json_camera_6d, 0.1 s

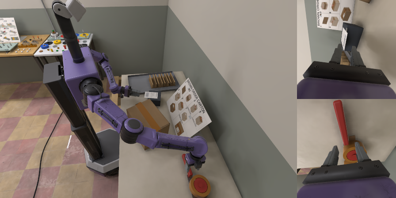R 251 395 824, 2 81 59, 98 -13 14, 52. L -88 -47 1263, 98 20 9, -20 66 72, 30. Base. Camera 961, 1 -69 -72
{"right": {"position": [0.251, 0.395, 0.824], "rotation": [-0.188, -0.572, 0.799, 0.982, -0.130, 0.139], "gripper": 0.052}, "left": {"position": [-0.088, -0.047, 1.263], "rotation": [-0.085, 0.722, -0.686, -0.199, 0.663, 0.722], "gripper": 0.030}, "base": [0.000, 0.000, 0.000]}

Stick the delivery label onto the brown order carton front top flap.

{"right": {"position": [0.250, 0.395, 0.824], "rotation": [-0.188, -0.572, 0.799, 0.982, -0.129, 0.139], "gripper": 0.052}, "left": {"position": [-0.069, -0.045, 1.263], "rotation": [-0.084, 0.723, -0.686, -0.201, 0.662, 0.722], "gripper": 0.030}, "base": [0.000, 0.000, 0.000]}
